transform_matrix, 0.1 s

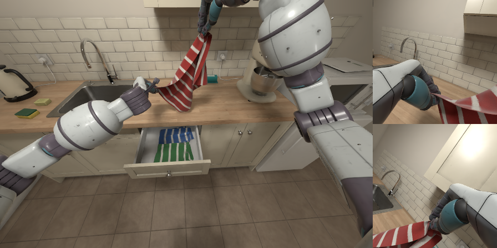R 822 -130 1364, 47 21 -86, 76 39 52, 0, tips 21 47 154, 30 64 155, 6 62 155. L 823 111 1101, 67 -42 -61, -69 -66 -30, 0, tips 20 -49 153, 30 -64 155, 6 -58 153. Base. Head -5 45. Camera 196 -7 1447, 70 -6 -71, -9 -100 0
right matrix: -0.442 0.763 0.471 0.822 0.897 0.389 0.211 -0.130 -0.022 0.516 -0.856 1.364; gripper: 0.000; thumb: 0.021 0.047 0.154; index: 0.030 0.064 0.155; middle: 0.006 0.062 0.155
left matrix: 0.279 -0.692 0.666 0.823 -0.624 -0.658 -0.422 0.111 0.730 -0.299 -0.615 1.101; gripper: 0.000; thumb: 0.020 -0.049 0.153; index: 0.030 -0.064 0.155; middle: 0.006 -0.058 0.153
base: 0.000 0.000 0.000
head: -0.086 0.785

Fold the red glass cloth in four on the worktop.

right matrix: -0.462 0.778 0.426 0.819 0.887 0.414 0.206 -0.141 -0.016 0.473 -0.881 1.352; thumb: 0.023 0.066 0.148; index: 0.029 0.053 0.151; middle: 0.006 0.057 0.153
left matrix: 0.257 -0.753 0.605 0.820 -0.713 -0.571 -0.408 0.126 0.653 -0.326 -0.684 1.117; thumb: 0.023 -0.066 0.148; index: 0.029 -0.051 0.151; middle: 0.006 -0.055 0.152
